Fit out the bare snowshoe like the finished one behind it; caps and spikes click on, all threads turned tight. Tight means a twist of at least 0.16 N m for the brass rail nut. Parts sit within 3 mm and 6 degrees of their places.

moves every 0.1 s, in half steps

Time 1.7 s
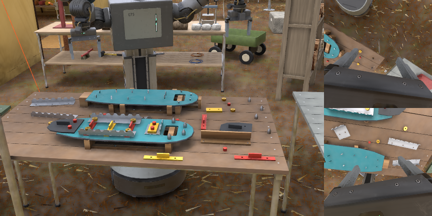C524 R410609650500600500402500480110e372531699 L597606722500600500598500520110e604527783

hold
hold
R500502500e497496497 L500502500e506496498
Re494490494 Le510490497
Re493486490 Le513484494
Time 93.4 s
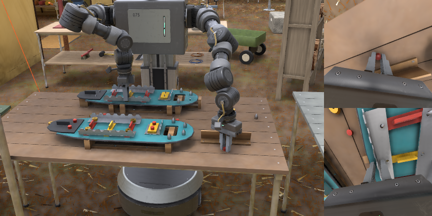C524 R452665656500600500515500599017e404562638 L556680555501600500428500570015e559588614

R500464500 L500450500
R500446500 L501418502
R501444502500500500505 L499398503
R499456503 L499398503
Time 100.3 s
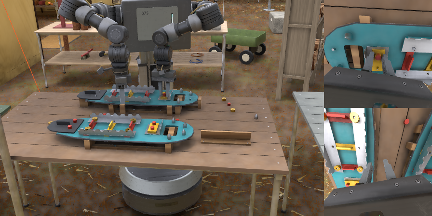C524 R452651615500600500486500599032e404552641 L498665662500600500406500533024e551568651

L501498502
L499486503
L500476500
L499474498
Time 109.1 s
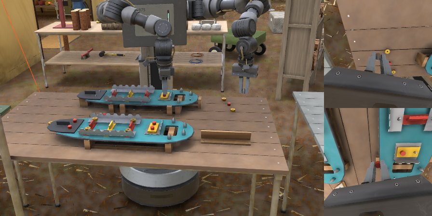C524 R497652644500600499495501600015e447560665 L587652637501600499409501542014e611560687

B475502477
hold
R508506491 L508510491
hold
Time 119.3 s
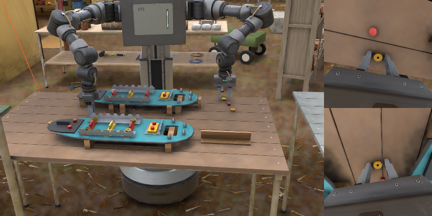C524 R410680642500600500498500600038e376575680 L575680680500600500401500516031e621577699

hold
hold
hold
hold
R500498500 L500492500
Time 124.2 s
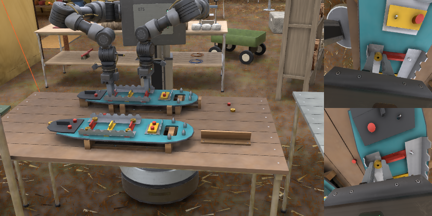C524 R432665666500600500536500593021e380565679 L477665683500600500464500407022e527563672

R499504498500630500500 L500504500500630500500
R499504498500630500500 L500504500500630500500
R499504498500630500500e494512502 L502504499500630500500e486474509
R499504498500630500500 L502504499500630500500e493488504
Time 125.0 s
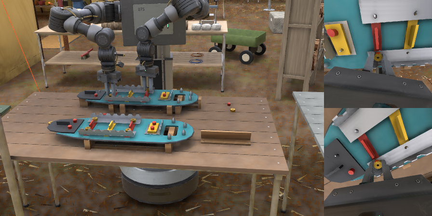C524 R431665666500600500584500446021e378571680 L477665683500600500416500554022e525557674

R498504501500630500500e502498499 L499504498500630500500e500504500
R498504501500628500500e504488499 L499504498500628500500
R499504503500628500500 L499504498500628500500e501508497
R501504502500630500500 L499504498500630500500
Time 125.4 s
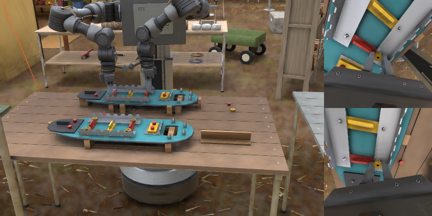C524 R431665667500600500512500401021e378570680 L477665683500600500487500599022e524557674

R501504502500628500500e500512500 L499504498500630500500e502506499
R501504502500630500500e504500499 L499504498500630500500
R501504502500630500500e506490498 L499504498500628500500e501508497
R501504502500630500500 L500504500500630500500
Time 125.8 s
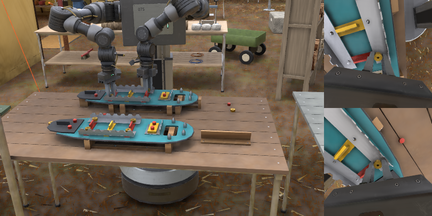C524 R431665667500600500431500427021e378570680 L477665682500600499568500573022e524557674

R501504502500622500500e502506499 L500504500502622499500
R501504502500582500500 L500504500500582500500e491494505
L500504500500536500500
hold
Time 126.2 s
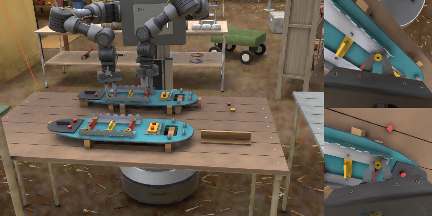C524 R432665667500600500406500466021e378571679 L477665682500600500594500534022e524556675

hold
R500504500502500499510 L500506500500500500510
R500504500502500499506 L500506500500500500506
hold
R500502500
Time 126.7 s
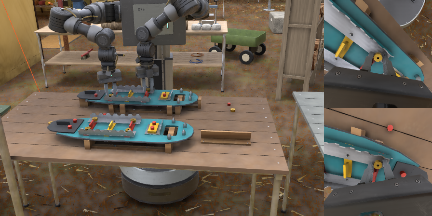C524 R432665667500600500406500466027e378571680 L477666682500600500594500533028e523556675

R500498500500498500500 L500496500500496500500
R502486499500484500500 L501482502500482500500
R502474499500466500500 L501472502500464500500
R501472497500442500500 L501472502500442500500
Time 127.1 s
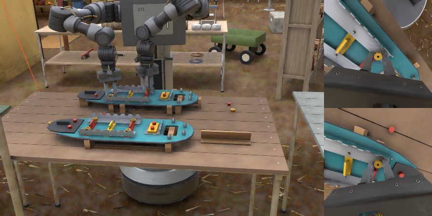C524 R432663667500600500410500456027e378569680 L477663682500600500590500544028e524555675

R500480500500422500500 L501478502500424500500
R500488500500400500500e504478501 L500488500500400500500
R500494500500384500500e506478500 L500494500500384500500
R500498500500376500500 L500498500500376500500
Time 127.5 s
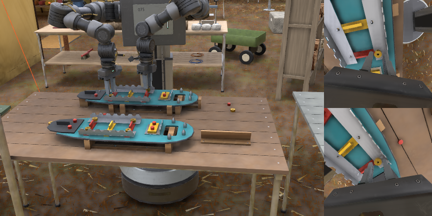C524 R432660667500600500455500411027e378565680 L477660683500600500545500589028e527556673

R500500500500372500500 L500500500500374500500
R500500500500372500500 L500502500500372500500
R500500500500372500500e504488499 L500500500500370500500
R500500500500372500500 L500500500500370500500
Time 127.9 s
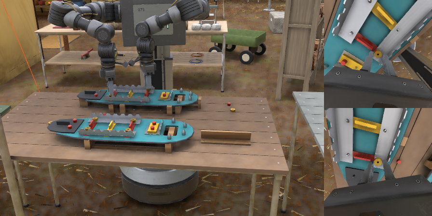C524 R432660667500600500540500408027e379564680 L477660683500600500460500592028e530562672

R500500500500372500500e508482499 L500500500500372500500
R500500500500370500500 L500502500500372500500e505520496
R500498500500372500500 L500500500500372500500e498502501
R501498502499372498500 L500500500499374498500e494492502
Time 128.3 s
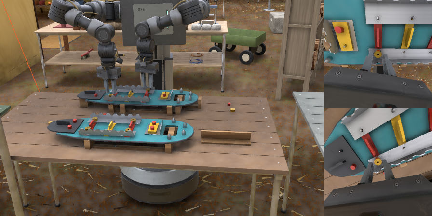C524 R432660666500600500596500473027e381560680 L477660682500600500404500527028e531565671

R501500502499374498500 L501500502500374500500
R500500500500372500500 L499500503500372500500e500500500
R502500499500372500500 L500500500500372500500e500498500
R502500499500372500500 L502500499500372500500
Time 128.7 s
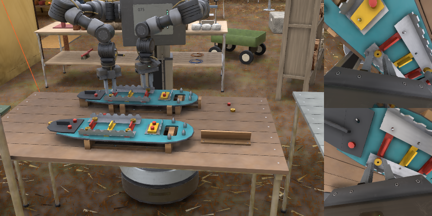C524 R432660666500600500583500556027e381558680 L477660683500600500417500444028e530565671

R500500500500372500500 L500500500500372500500e498498501
R500500500500372500500 L500500500500372500500
R500500500500372500500e508484499 L500498500500374500500e500502500
R499502503500374500500 L501502502502372499500e500498500
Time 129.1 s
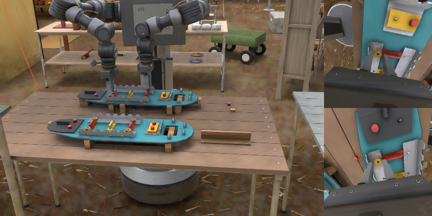C524 R432660666500600500508500600027e383556680 L477660683500600500491500400028e531566671

R501502502500376500500e502500499 L500502500500376500500
R500506500500388500500e497516499 L500508500500388500500
R500514500500404500500 L500514500500404500500
R500522500500428500500 L500522500500428500500e499526498
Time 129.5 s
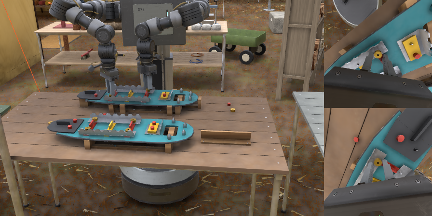C524 R432661667500600500437500577027e383557679 L477661683500600500563500423028e531569670

R500526500500448500473 L500524500500448500472e497520499
R500518500500472500500 L501518502500472500500
hold
hold
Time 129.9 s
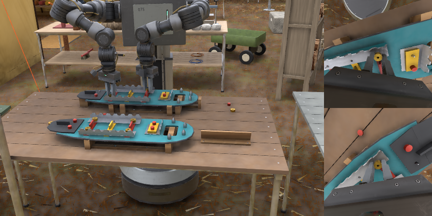C524 R432665667500600500420500560021e383559679 L477665683500600500580500440022e531571670

R500502500500508500500 L500502500500508500500
R500502500500550500500 L500502500500550500500
R500502500500596500500 L500502500500596500500
R500504500500622500500 L500504500500622500500
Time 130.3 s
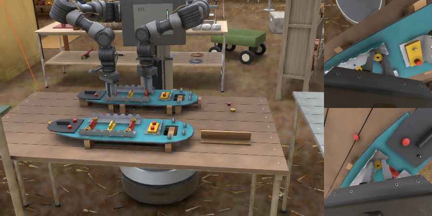C524 R432665667500600500442500581021e383560679 L477665683500600500558500419021e530570670

R500504500500628500500 L500504500500628500500e487472506
R500504500500630500500e494514500 L500504500500630500500
R500504500500632500500 L500504500500632500500
R500504500500632500500 L500504500500632500500
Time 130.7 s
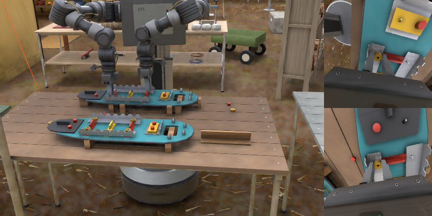C524 R432665667500600500525500597021e381563679 L477665683500600500475500403021e528564672

R500504500500632500500 L500504500500630500500
R500504500500630500500e498514501 L500504500500628500500e484472509
R500504500500630500500 L500504500500630500500
R500504500500630500500 L500504500500630500500
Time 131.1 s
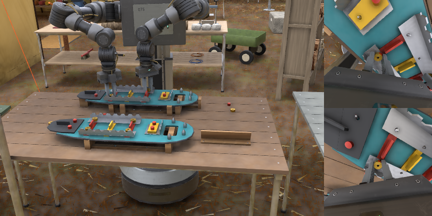C524 R432665667500600500591500542021e380566679 L477665683500600500409500459021e526559673

R500504500500630500500e492514501 L500504500500628500500
R500504500500632500500 L500504500500630500500e496496501
R500504500500630500500 L500504500500630500500
R500504500500630500500 L500504500500628500500e502506499
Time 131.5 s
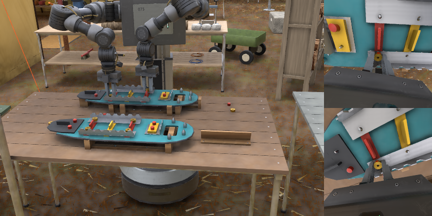C524 R432665667500600500590500456021e379569679 L477665683500600500410500544021e524557674

R500504500500630500500e498512501 L500504500500630500500
R500504500500632500500 L500504500500630500500e503510497
R500504500500630500500 L500504500500630500500
R500504500500630500500e498512501 L500504500502628499500e503510497
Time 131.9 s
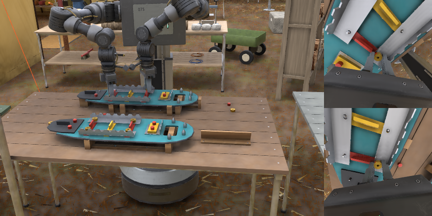C524 R432665667500600500524500403021e378571679 L477665683500600499477500597021e524557674

R500504500500630500500e506494500 L500504500502630499500e501506497
R500504500500632500500 L500504500500630500500e503508497
R500504500500632500500 L500504500501630502500e498502501
R500504500500632500500 L500504500502630499500e496498501
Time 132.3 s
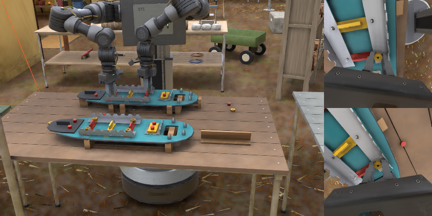C524 R432665667500600500439500420021e378571679 L477665683500600499561500579021e524557674

R500504500500622500500 L500504500502620499500e503510497
R500504500500582500500 L500504500500580500500
L500504500500536500500
hold
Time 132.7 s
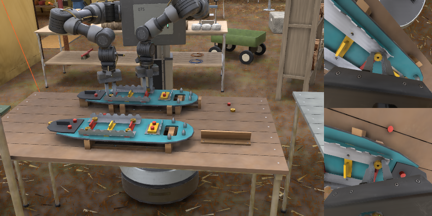C524 R432665667500600500406500466021e378572680 L477665683500600500594500534021e525558674

R500504500500502500500
hold
R500504500500502500510 L500504500500500500510
R500504500500502500506 L500504500500500500506
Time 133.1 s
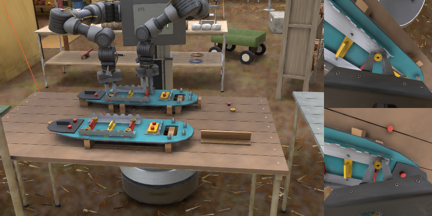C524 R432665667500600500406500466021e378572680 L477665683500600500594500533030e525558674

hold
hold
R500494500500492500500 L500492500500490500500
R501480502500476500500 L501480502500474500500
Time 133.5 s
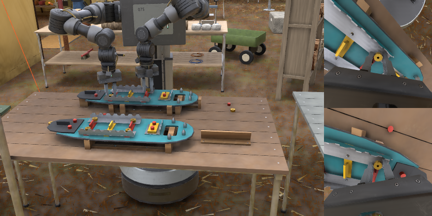C524 R432665667500600500407500463027e378572680 L477665683500600500593500537027e525558674

R500472500500454500500e503458501 L501472502500452500500
R500474500500432500500e509448501 L500474500500432500500
R502482499500410500500e511458501 L500484500500412500500
R502492499500390500500e506478500 L500492500500392500500
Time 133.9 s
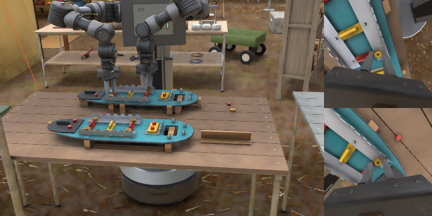C524 R432660667500600500437500422027e379564680 L477660683500600500563500578027e527557673

R500496500500378500500e506484500 L500498500500378500500
R498500501500374500500 L500500500500372500500
R500500500500372500500e500500500 L500500500500372500500
R500500500500372500500 L500500500500372500500
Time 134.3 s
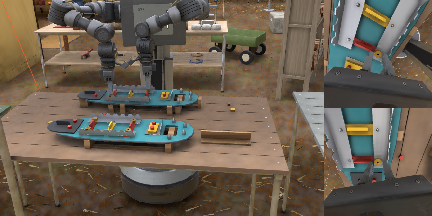C524 R432660667500600500518500402027e379562680 L477660683500600500482500598027e529562672

R500500500500372500500 L500500500500372500500
R500500500500372500500 L500500500500372500500
R500500500500372500500e508486499 L500500500500372500500e503506497
R500500500500372500500 L502502499499372498500e496494501
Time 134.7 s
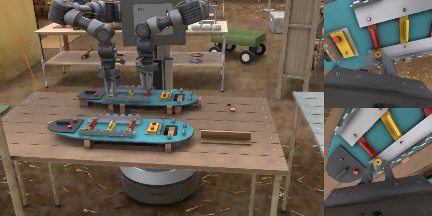C524 R432660666500600500588500452027e380561680 L477660682500600500412500548027e531566671

R501498502500372500500 L501500502499372498500
R501498502500372500500 L501500502500372500500e500502500
R500500500500372500500 L500500500500372500500e500496500
R502500499500372500500 L500500500500372500500
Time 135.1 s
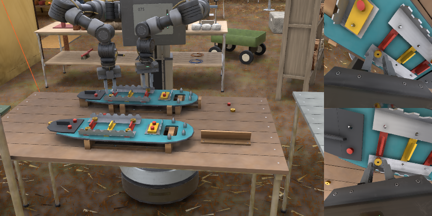C524 R432660667500600500593500537027e381559680 L477660683500600500407500463027e531565671

R500500500500372500500 L500500500500374500500e498494501
R500500500500372500500 L500500500500372500500
R500500500499374498500e507486502 L500498500500374500500e498500501
R500500500500374500500 L501500502500372500500e500498500
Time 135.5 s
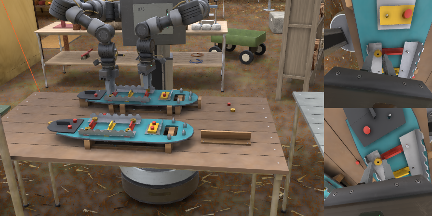C524 R432660666500600500531500595027e383556679 L477660683500600500469500405027e531566671

R500500500500374500500 L500500500500372500500e500500500
R501500502500372500500e500498500 L500502500500372500500e501508502
R501506502502380499500 L500506500502382499500e498502501
R500510500500394500500 L500510500502396499500
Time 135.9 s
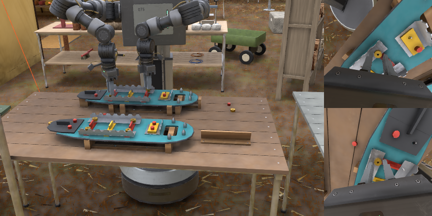C524 R432661667500600500450500586027e383555680 L477661683500600500550500413027e531566671

R500518500500416500500 L500518500500416500500e499514498
R500524500500438500500 L503526501500436500500
R500522500500460500473e501524496 L500522500500460500473
R500512500500480500500e493522498 L500512500500480500500
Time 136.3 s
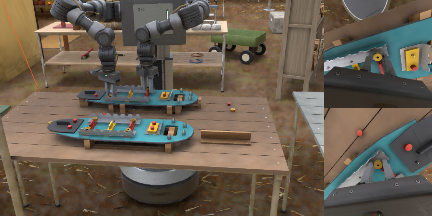C524 R432665667500600500420500560025e384557678 L477665683500600500580500440027e531570670

R500504500e496512499
hold
hold
hold
R500500500500528500500 L500500500500528500500
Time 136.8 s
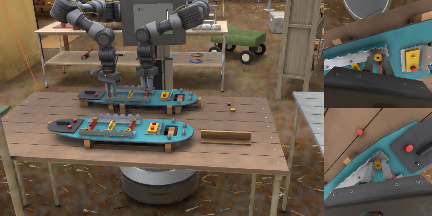C524 R432665667500600500420500560021e384559678 L477665683500600500580500441021e531571670

R500500500500574500500 L500500500500574500500
R500502500500610500500 L500500500500610500500e489474506
R500502500500624500500e492514501 L500502500500626500500
R500502500500628500500 L500502500500628500500
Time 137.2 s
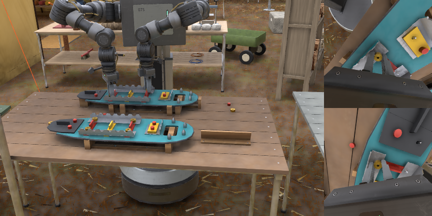C524 R432665667500600500471500596021e382562679 L477665683500600500529500404021e529567671

R500502500500630500500 L500502500500630500500
R500502500500628500500e496512501 L500502500500628500500
R500502500500630500500 L500502500500630500500
R500502500500628500500 L500502500500628500500e486472509
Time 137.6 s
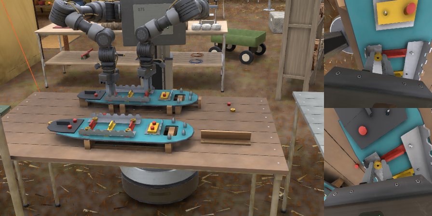C524 R432665667500600500556500583021e381564679 L477665683500600500444500417021e527562672

R500502500500630500500 L500502500500628500500
R500502500500628500500 L500502500500628500500
R500502500500628500500e496512501 L500502500501628502500e495488504
R501502502500628500500 L500502500501628502500e495492504
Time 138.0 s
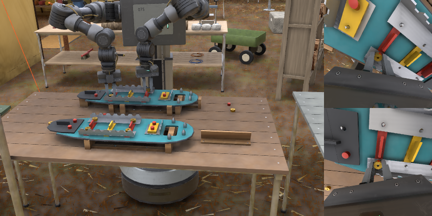C524 R432665666500600500600500509021e380567679 L477665683500600500400500490021e524557674

R501502502500628500500 L500502500500630500500e503508497
R501502502500628500500 L500502500500628500500
R501502502500628500500 L500502500500628500500e503508497
R501502502500628500500 L500502500500626500500
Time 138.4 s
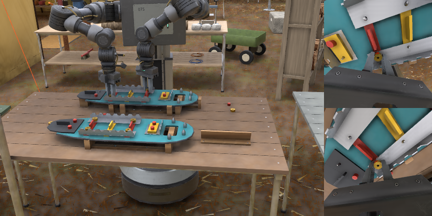C524 R432665666500600500570500429021e379569679 L477665683500600500430500571021e524557674

R501502502502628499500 L500502500500628500500e500502500
R501502502502628499500 L500502500500628500500e500502500
R500502500500628500500 L500502500500628500500
R500504500500628500500e504492499 L500502500500628500500e503508497
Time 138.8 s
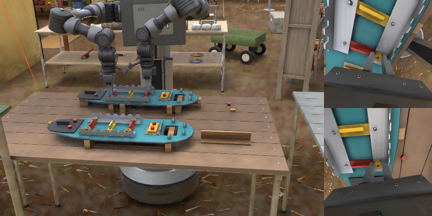C524 R432665667500600500490500401021e378572679 L477665683500600500510500600021e524557674

R500504500500628500500e508486498 L500502500502630499500
R500504500500628500500 L498502501502630499500e503508497
R500504500500630500500 L500502500502630499500
R500502500500604500500 L500502500502602499500
